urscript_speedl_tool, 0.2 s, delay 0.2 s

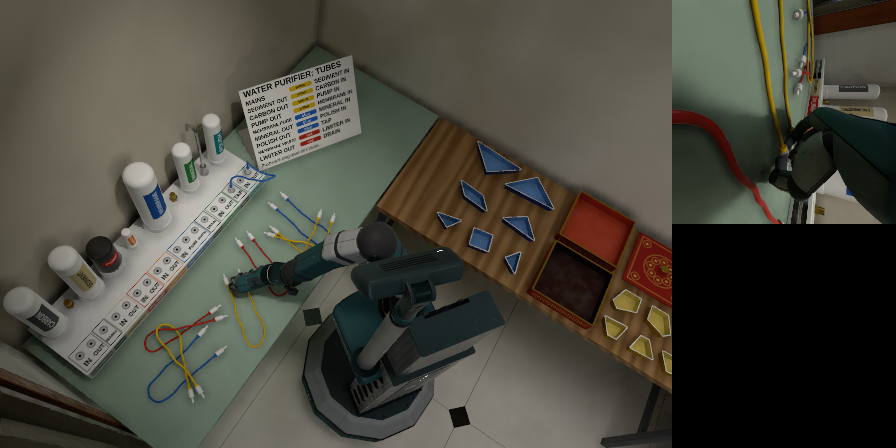R -129 1575 595, -36 75 56, -84 -1 -54, 0, tips 17 33 106, 18 59 108, 6 34 88. Base. Camera 1580, 10 89 45, 99 -11 0

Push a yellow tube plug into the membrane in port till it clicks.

speedl(in_tool([-0.087, 0.012, -0.067, -0.39, -0.48, 0.34]), a=5)
rq_move(255)
set_thumb([0.000, 0.000, 0.000])
set_index([0.000, 0.000, 0.000])
set_middle([-0.005, 0.005, 0.008])
set_base([0.000, 0.000, 0.00])
